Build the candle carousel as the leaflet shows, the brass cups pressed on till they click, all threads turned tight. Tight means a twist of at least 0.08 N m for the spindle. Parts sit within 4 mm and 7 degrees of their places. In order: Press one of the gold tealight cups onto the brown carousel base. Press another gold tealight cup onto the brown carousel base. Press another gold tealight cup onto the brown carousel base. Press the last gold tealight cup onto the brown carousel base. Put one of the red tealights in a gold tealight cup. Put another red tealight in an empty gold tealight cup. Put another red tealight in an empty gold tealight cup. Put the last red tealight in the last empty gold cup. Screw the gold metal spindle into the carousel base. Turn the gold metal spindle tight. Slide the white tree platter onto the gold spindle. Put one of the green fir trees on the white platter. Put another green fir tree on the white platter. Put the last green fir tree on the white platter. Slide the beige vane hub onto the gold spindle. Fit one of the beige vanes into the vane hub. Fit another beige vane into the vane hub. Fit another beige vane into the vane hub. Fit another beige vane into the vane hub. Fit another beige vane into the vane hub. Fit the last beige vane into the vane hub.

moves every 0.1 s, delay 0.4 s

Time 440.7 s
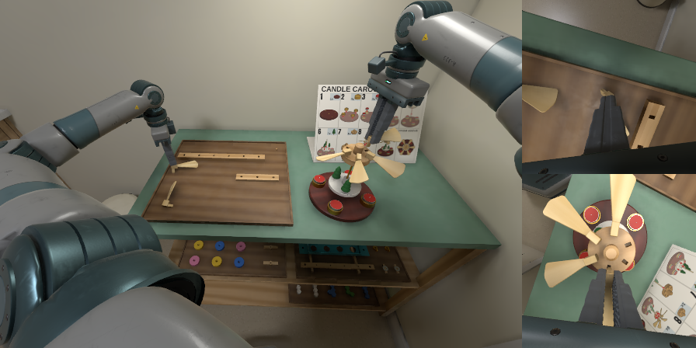C543 R578585376500600500475500597011e589533292 L416631404500600501462499593000e371573332 E540543

L500484498499500500540
L500471498500500500540
L501462498500500500540
L501464498500500500515
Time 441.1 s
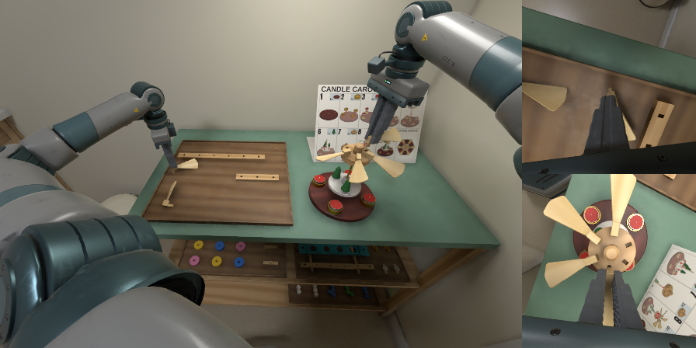C543 R578585376500600500475500597011e588533292 L417631401500600501462499593000e370575331 E540543

L501471498
L500483499
hold
hold
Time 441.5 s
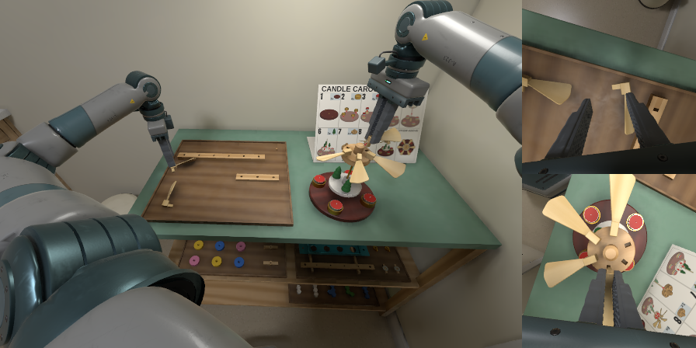C543 R578585375500600500475500597011e589533292 L417623400500600500462500593055e371574331 E540543

L500498498
hold
hold
R501500497499500501500 L505503502505498502470e499496500
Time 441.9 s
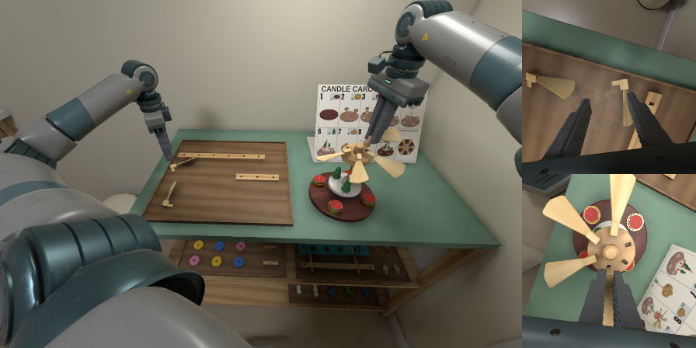C543 R578585376500600500475500597011e589533292 L417618401500600500462500592055e371572332 E540543

R501501497499500502500 L510507505510497505500
R501506497 L515511509518495509500
R501510497 L518513511524494512500
R501514497 L520514513528493513500
R500514497 L520515513528494512500
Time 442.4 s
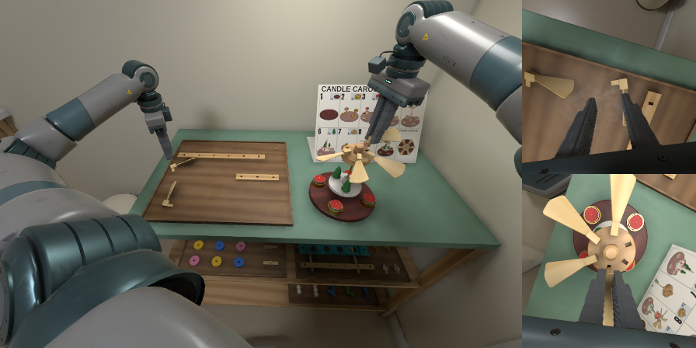C543 R578585375499600500475500597011e589533292 L418618401499600502461497592026e371572332 E540543

R499514498 L514518513521496508500
R499513498 L506522513513498504500
R500509498 L498525512
L494526512
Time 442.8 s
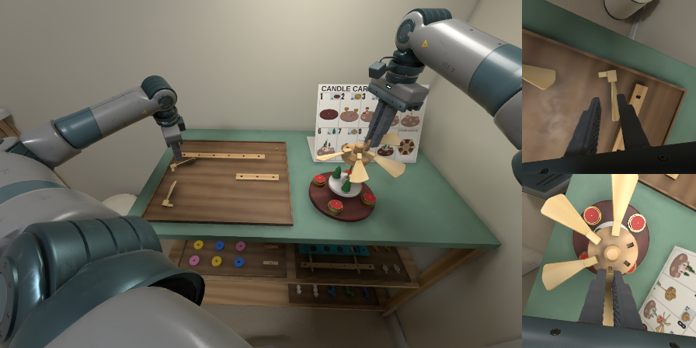C543 R578588375498600499475500597011e589535292 L424623405484595528457468584025e371572332 E540543

L494522510501500500500
L496517507
L498509504
L499503501500500500475
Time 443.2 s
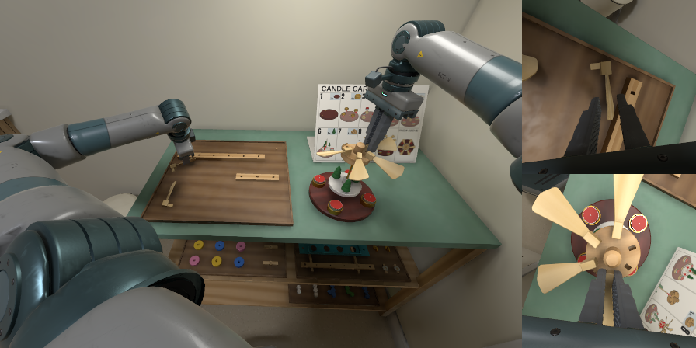C543 R578592375498600499475500597011e591538292 L426631410477588541457453577025e371570333 E540543

L499500499
hold
hold
L500499498
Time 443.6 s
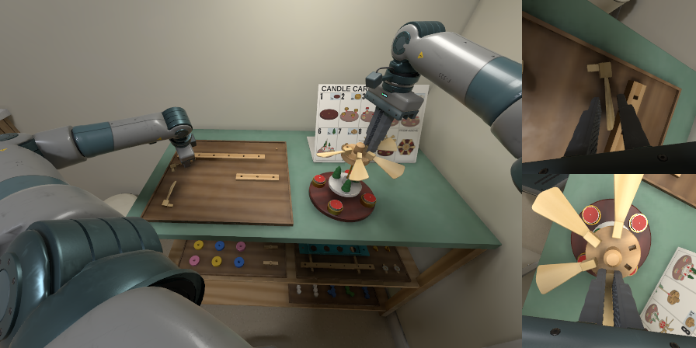C543 R578592375498600499475500597011e591538292 L424636413477588541457453577025e372570334 E540543

L500493498
L500485498
L500476499e500496501
L500471499e500497501
L500473498e500494502
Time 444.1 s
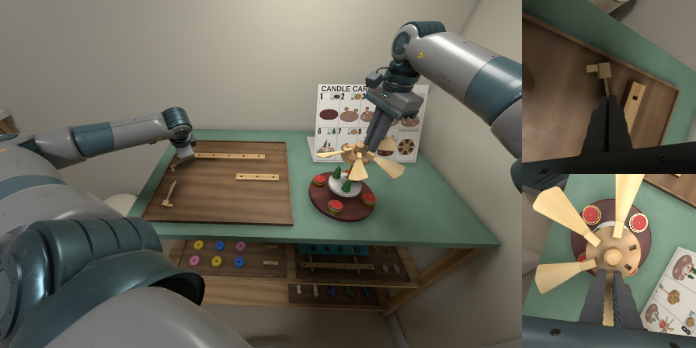C543 R578592375498600499475500597011e591538292 L424636413477588541457453577002e372570334 E540543

L500479498
L500487499
hold
hold
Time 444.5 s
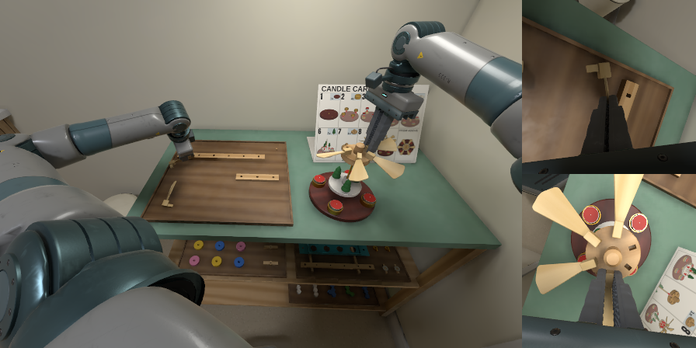C543 R578593375498600499475500597011e591538292 L424631413477588541457453577002e372570333 E540543

hold
L500499498
hold
R500499497500504500500 L502494496499497498500
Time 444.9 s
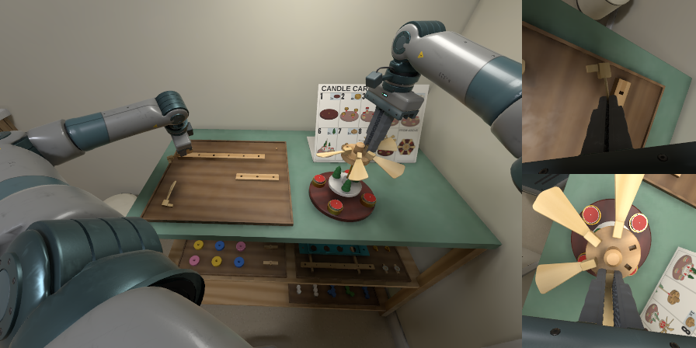C543 R578592375498600499475500597011e591538292 L424625413477588541457453577002e372569334 E540543

R500499495500510500500 L506486493497492494500
R500499492500519500500 L511474488493483490500
R501499488500529500500 L517462482489474486500
R500499486500536500500 L521452477485467484500
R499499485500540501500 L524448474483464484500
R497499486500541501500 L526448472481462486500
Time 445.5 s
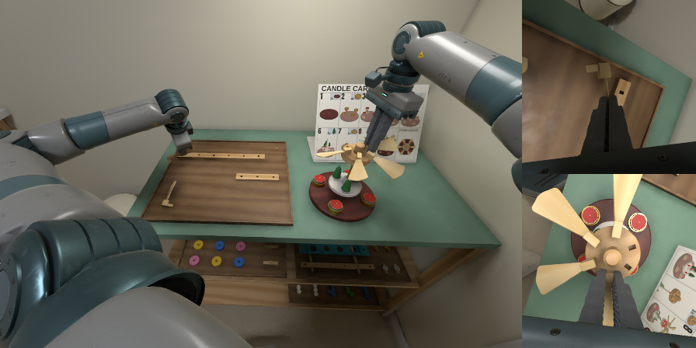C543 R578592375498600499479500598011e592538291 L425624412478589539454455576002e372569334 E540543

R495499486500541501500e512505495 L528450470480461489500
R494499487499539500500 L531452468479461492500
R494499488499536500500 L535456465479461494500
R495499490499530500500 L537462464478461496500
